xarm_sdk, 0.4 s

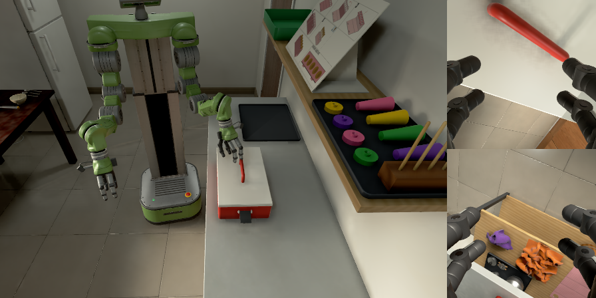R 666 -196 951, 37 7 -93, -91 -16 -38, 76, tips 18 -46 147, 18 46 146, -18 46 146, -18 -46 146. L 572 340 977, 31 14 -94, 86 37 34, 76, tips 19 46 147, 18 -46 146, -18 -46 146, -18 46 147. Base. Camera 1472 103 1796, -75 16 -64, 20 98 1
right.set_servo_cartesian([665.7, -195.9, 951.0, -158.0, 0.0, -79.8])
right.set_gripper_position(511)
right.move_thumb(18.4, -45.9, 146.8)
right.move_index(18.4, 45.9, 146.5)
right.move_middle(-18.4, 45.9, 146.5)
right.move_ring(-18.4, -45.9, 146.5)
left.set_servo_cartesian([572.0, 339.7, 977.3, 159.9, -0.5, 113.3])
left.set_gripper_position(509)
left.move_thumb(18.5, 45.6, 146.7)
left.move_index(18.4, -46.0, 146.3)
left.move_middle(-18.4, -46.2, 146.3)
left.move_ring(-18.4, 45.8, 146.6)
base.move(0.0, 0.0, 0.0)

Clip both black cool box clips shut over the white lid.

right.set_servo_cartesian([665.6, -196.0, 951.0, -158.0, -0.1, -79.8])
right.set_gripper_position(516)
right.move_thumb(18.4, -46.3, 146.0)
right.move_index(18.4, 46.9, 146.8)
right.move_middle(-18.4, 46.9, 146.8)
right.move_ring(-18.4, -46.9, 146.8)
left.set_servo_cartesian([567.2, 334.3, 979.8, 158.2, -0.2, 100.7])
left.set_gripper_position(512)
left.move_thumb(18.5, 45.8, 146.7)
left.move_index(18.4, -45.4, 146.9)
left.move_middle(-18.4, -46.4, 146.3)
left.move_ring(-18.4, 45.1, 147.2)
